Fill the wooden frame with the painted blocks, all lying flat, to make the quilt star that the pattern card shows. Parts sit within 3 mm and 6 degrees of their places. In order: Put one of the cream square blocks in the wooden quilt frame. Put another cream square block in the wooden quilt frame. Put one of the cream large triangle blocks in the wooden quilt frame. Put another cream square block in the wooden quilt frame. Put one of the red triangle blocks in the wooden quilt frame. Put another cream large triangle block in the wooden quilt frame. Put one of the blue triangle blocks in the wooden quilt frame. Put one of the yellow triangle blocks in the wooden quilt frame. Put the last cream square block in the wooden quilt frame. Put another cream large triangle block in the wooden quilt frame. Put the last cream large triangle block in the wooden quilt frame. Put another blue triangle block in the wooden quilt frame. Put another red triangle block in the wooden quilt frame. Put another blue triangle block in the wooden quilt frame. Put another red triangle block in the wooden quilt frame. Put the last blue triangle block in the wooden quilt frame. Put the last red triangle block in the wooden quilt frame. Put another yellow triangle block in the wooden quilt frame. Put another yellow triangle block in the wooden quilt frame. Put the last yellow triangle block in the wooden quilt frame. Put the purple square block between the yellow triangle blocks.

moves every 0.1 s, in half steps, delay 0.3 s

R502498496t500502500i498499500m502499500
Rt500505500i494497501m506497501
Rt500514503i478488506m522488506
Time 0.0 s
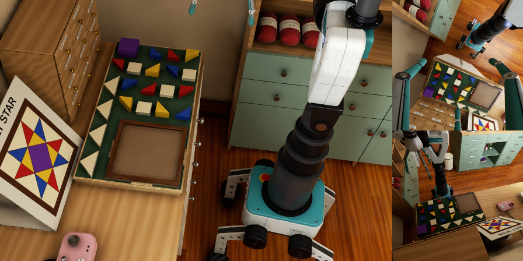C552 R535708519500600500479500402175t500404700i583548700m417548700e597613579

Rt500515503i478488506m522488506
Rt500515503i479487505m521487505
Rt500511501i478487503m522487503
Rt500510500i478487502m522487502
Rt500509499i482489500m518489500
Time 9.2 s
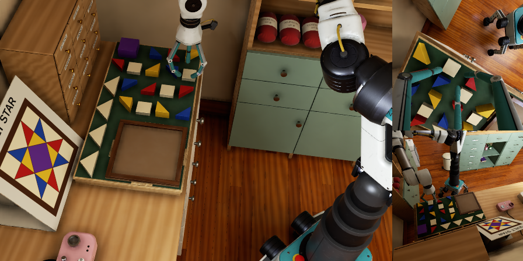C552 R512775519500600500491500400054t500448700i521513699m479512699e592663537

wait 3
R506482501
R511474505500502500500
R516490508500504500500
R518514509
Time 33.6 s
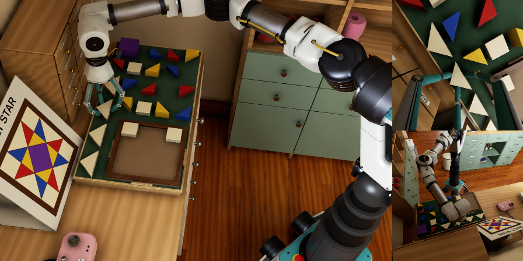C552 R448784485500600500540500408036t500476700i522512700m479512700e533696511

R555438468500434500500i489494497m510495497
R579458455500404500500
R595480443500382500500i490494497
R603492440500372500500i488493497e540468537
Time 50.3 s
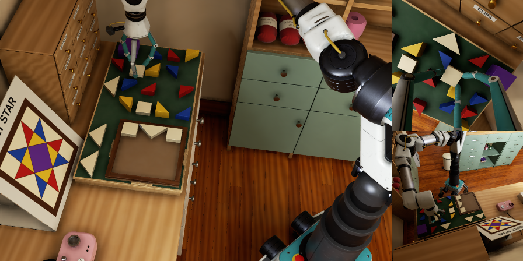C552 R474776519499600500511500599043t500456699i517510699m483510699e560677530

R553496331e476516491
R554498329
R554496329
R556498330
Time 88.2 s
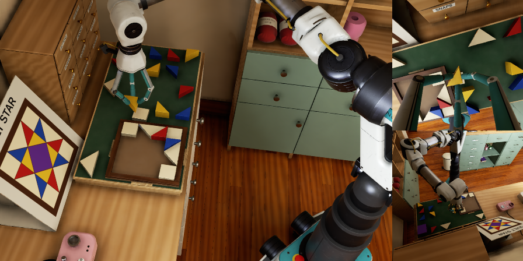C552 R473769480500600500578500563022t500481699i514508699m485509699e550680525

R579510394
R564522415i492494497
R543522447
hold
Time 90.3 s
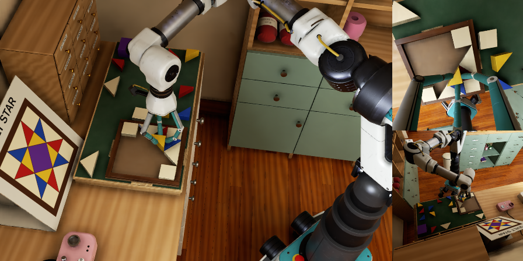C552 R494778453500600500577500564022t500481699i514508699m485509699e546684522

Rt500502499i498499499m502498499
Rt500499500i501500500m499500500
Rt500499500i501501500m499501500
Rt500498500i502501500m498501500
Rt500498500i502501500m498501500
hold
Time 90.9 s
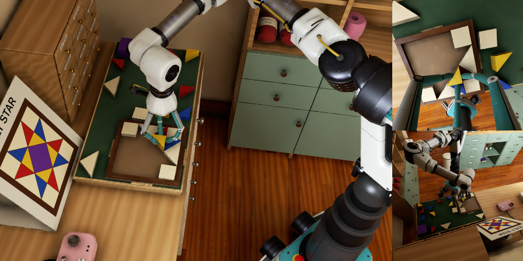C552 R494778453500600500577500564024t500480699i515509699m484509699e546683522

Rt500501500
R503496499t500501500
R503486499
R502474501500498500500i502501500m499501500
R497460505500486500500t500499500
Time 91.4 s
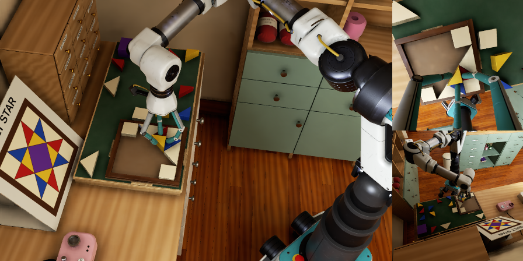C552 R494778453500600500577500564028t500479699i517510699m482510699e546683522

R491454514500468500500t500498500i503502500m499501500
R481462526500438500500t500498501
R473476538500412500500
R467488546500392500500m499500500
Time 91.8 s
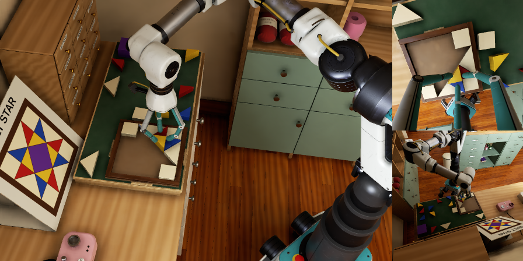C552 R494775454500600500574500567030t500479699i518511699m481511699e547683523

R465494550499384502500i500500501
R463496551499380502500e510500507
R464496554499378502500
R462498553499378502500
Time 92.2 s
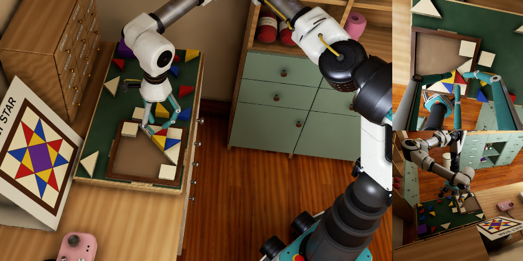C552 R489771460501600500530500596033t500477700i520512699m480511699e549681524

R462498553502378501500
R462500553502378501500
R462500553502376501500
R464500554499376502500
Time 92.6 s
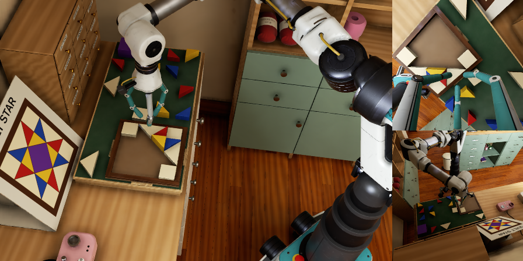C552 R483771468500600499473501596033t500477700i520512700m480511699e550681525

R464502552499380502500
R471516544499396502500
R476530533500418500500
R486528520502448501500
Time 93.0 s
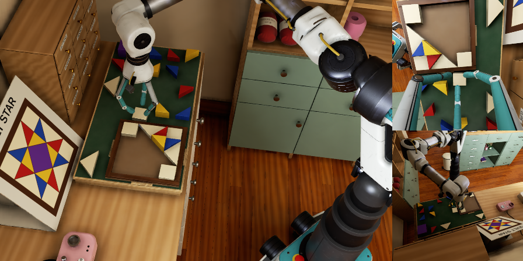C552 R477772476500600500420500559033t500477700i520512700m480511699e550680525

R493518510
hold
hold
R503498499500498500500
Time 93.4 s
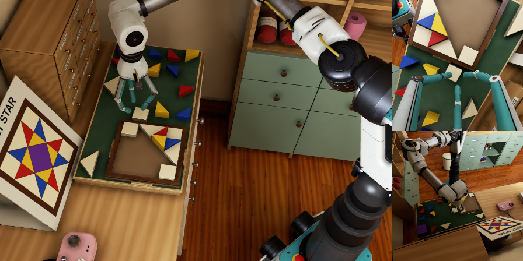C552 R473776481500600500402500520033t500477700i520512700m480511699e549681524

hold
R504496500
hold
Rt500496500i501501500m499501501
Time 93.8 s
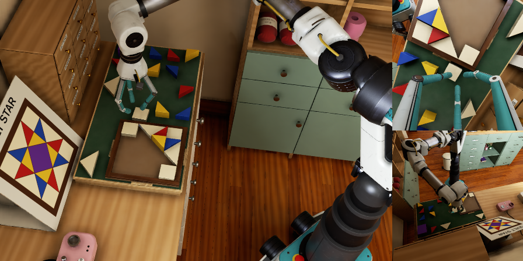C552 R472776481500600500402500518033t500477700i520512700m480511699e549682524

Rt500494501
Rt500494501m499501500
Rt500494501
Rt500495500
Rt500496500
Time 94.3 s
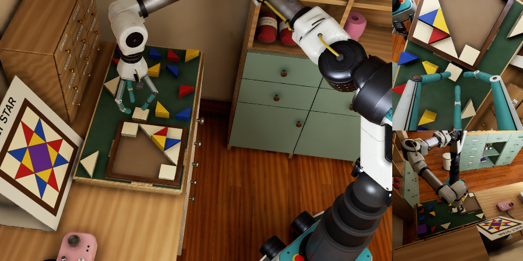C552 R473776482500600500402500518039t500472701i521512700m479512700e549681524

Rt500496500
Rt500495500
hold
Rt500496500
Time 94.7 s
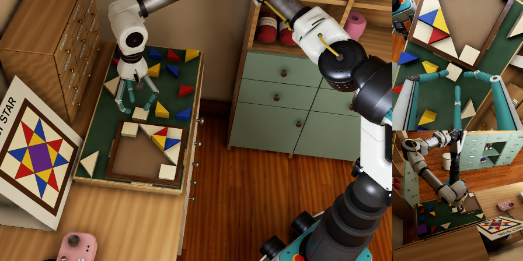C552 R473776482500600500402500518042t500467701i521513700m479512699e549681524

Rt500496500
Rt500496499
Rt500496499
Rt500496499
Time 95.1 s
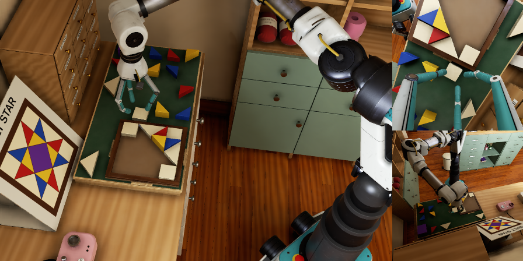C552 R473776482500600500402500518046t500461701i521513700m479512699e549681524

Rt500494500
Rt500494500
Rt500494500
hold
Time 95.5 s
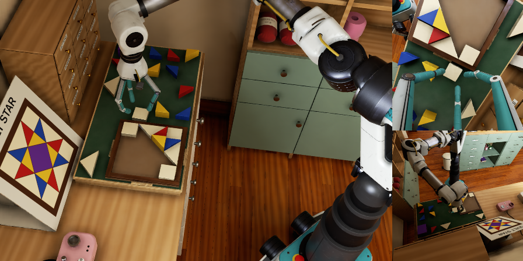C552 R473776482500600500402500518049t500456700i521513700m479512699e549681524

hold
hold
hold
hold
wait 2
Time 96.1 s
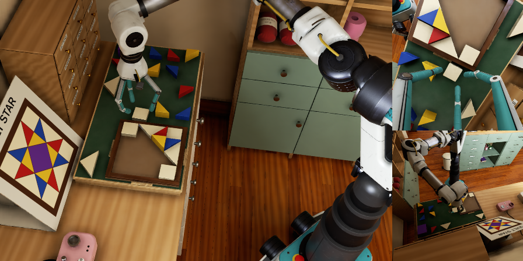C552 R473776482500600500402500518054t500449700i521513700m479512699e549681524

hold
R503510499
R501524498
R503534499
R503534499
R503528499
R503520499
hold
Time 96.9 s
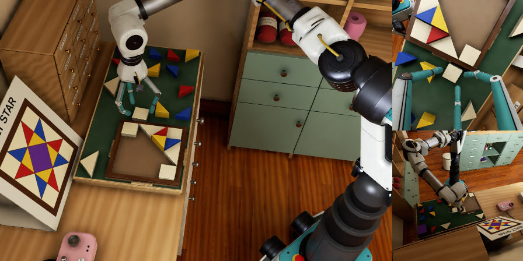C552 R472779481500600500402500518054t500449700i521513700m479512699e548682524

hold
hold
hold
Rt500507500i496497500m503498501
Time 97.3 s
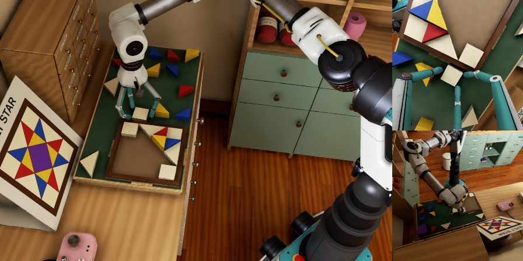C552 R472784481500600500402500518054t500449700i521513700m479512699e547683523

hold
Rt500507500m503498500
Rt500504500
Rt500506499i499499499m502499499
Rt500507499m502498499
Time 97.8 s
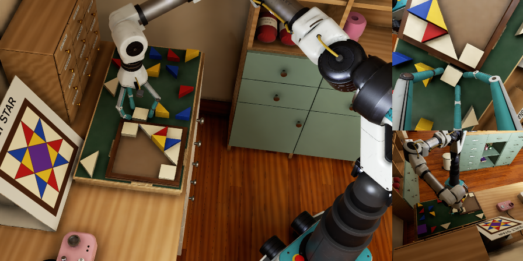C552 R472784481500600500402500518045t500455700i518510700m482511700e547683523

Rm503497499
Ri499497499m504495499
Rt500504500i498496499m503494499
Ri498495499m503493499
Rt500504500i497494499
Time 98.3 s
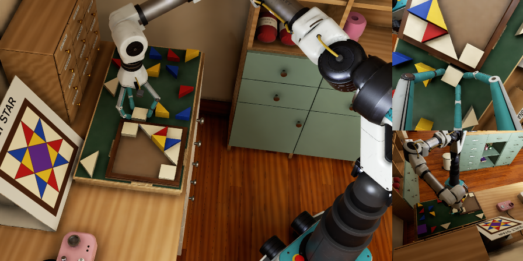C552 R472784481500600500402500518044t500457699i518511700m482512700e547683523

hold
hold
R503472499
R502446496e508504506
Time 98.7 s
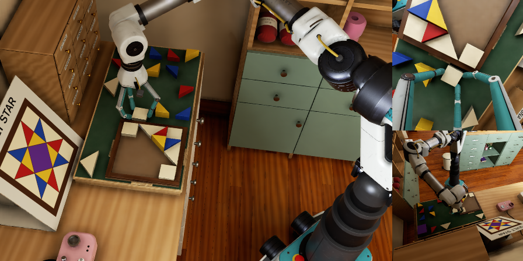C552 R472784481500600500402500518043t500456700i517509699m483509700e547683523

R498434481e498504499
R495438455e485516491
R487458414500498500500
R479476375500496500500
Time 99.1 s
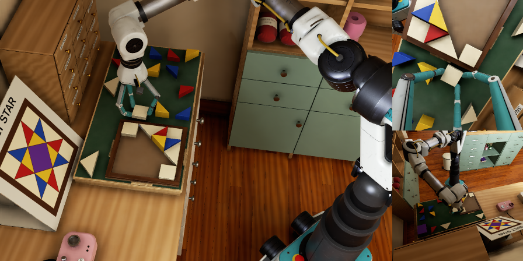C552 R472779481500600500402500518043t500456700i517509699m483509700e548683524

R473488350500494500500
R470494338500492500500
R469496335
R470500338502494501500
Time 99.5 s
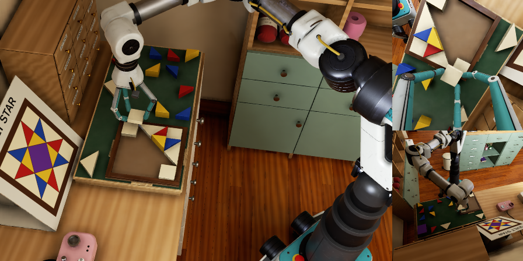C552 R469773465500600500401500516043t500456700i517509699m483509700e540689518

R476518358502494501500
R484536389e448544422
R491534430
R497520465499498502500
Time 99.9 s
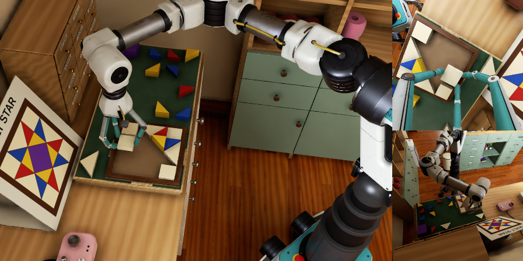C552 R464774443501600500401501513043t500456700i517509699m483509700e530698507

hold
hold
hold
hold
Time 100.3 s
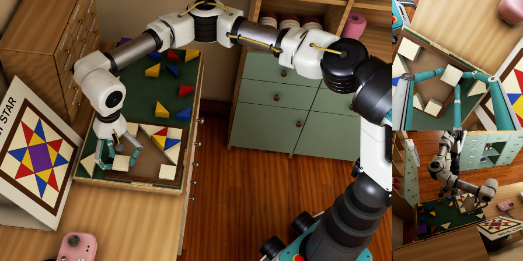C552 R462779431500600500401500511043t500456700i517509699m483509700e523704497

R502502501500502500500
R502506501
R502510501
R502510501
R498508499
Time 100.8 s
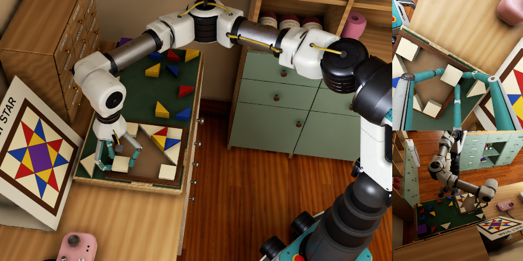C552 R462779431500600500401500512043t500456700i517509699m483509700e523704497

R497504496
R497500496
hold
hold
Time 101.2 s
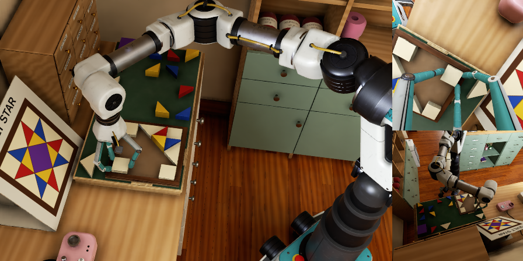C552 R462781432500600500401500512043t500456700i517509699m483509700e523704497

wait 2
Rt500493500i503502500m497502500
hold
Rt500493500i503501499m497501499
Rt500493500i503502500m497502500
Rt500493500i502501500
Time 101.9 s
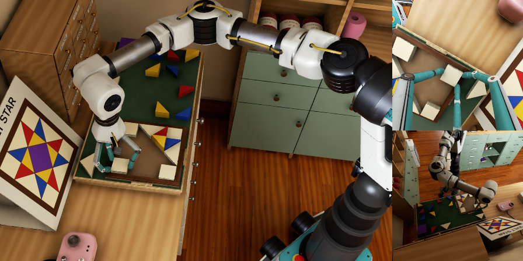C552 R461781431500600500401500512044t500454700i517509699m483509700e523705496

Ri501502501
Rm500501500
hold
hold
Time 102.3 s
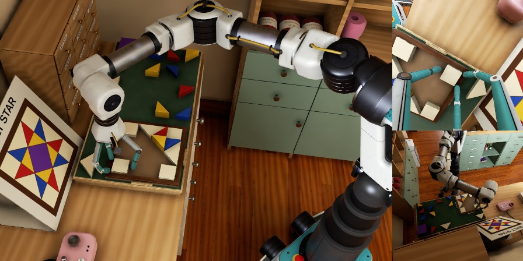C552 R461781431500600500401500512056t500444700i521511699m479511699e523705496

R503488499t500505500i504503500m496503500
R500476500t500510500
R488462501t500511500i503502500
R471458504t500511500
R441466508t500512500
R417480512t500512500
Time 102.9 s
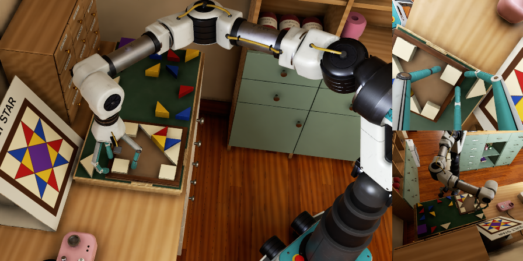C552 R461780431500600500401500512059t500449700i525514700m476514699e523704496

R413496512500498500500t500513500
R427508510t500502499i497498499m503498499
R455508507t500505498i491495498m509495498
Rt500501500i500500499m500500501
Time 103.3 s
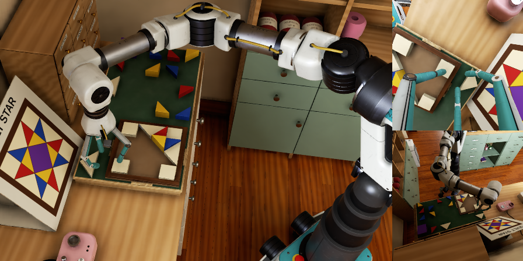C552 R453775432500600500401500512051t500462700i525514700m475514699e520704492

Rt500507499i497498499m503498499
Rt500503501i506503501m495503501
hold
Rt500499501
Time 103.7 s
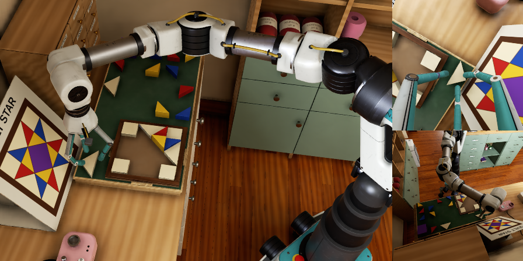C552 R444777434501600500401501511040t500469699i521512698m479512699e517706485

R503500499
R503514499
R502530501
R502538501
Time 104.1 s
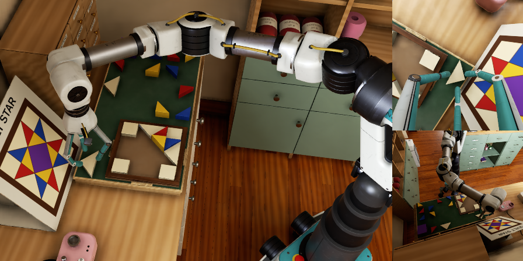C552 R443777434500600500401500511044t500471700i525514699m476514699e517706485

R502536501
R503524499
hold
hold
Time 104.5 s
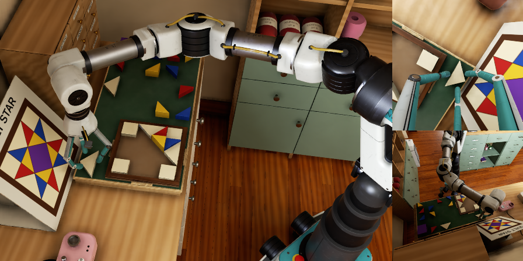C552 R443780434500600500401500511044t500471700i525514699m476514699e517707485

hold
hold
Rt500503500i498499500m502499500
Rt500505500i496498500m504498500
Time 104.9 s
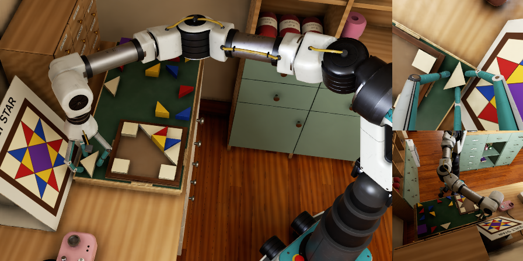C552 R443784434500600500401500511044t500471700i525514699m476514699e517708485

Rt500505500
Rt500504500i496498500m503498500
Rt500504499i496498499m505497499
Rt500507498i492495498m509495498
R504492500m509495497
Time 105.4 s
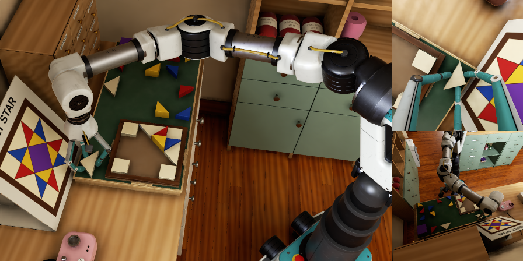C552 R443784434500600500401500511036t500476700i521512699m479512699e517708485

R504474500t500508498i491495497m509494497
R504454500499504502500
R516440499499516502500i491495497
R537440497500534500500
R570456493500566500500t500508498i491494498m509493497
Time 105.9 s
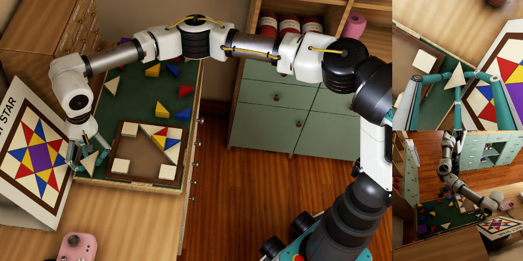C552 R443783434500600500401500511033t500477699i520512699m481512699e517708485

R597472491500598500500
R620488490500618500500m510493497
R629494488499628497500
R634496488499632497500
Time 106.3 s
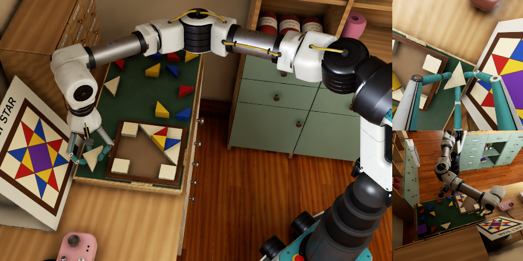C552 R447775433500600500404500526033t500477699i520512699m480512699e519705489

R629498488499630497500
R613510489499614497500
R590522492499590497500
R558522494499558497500
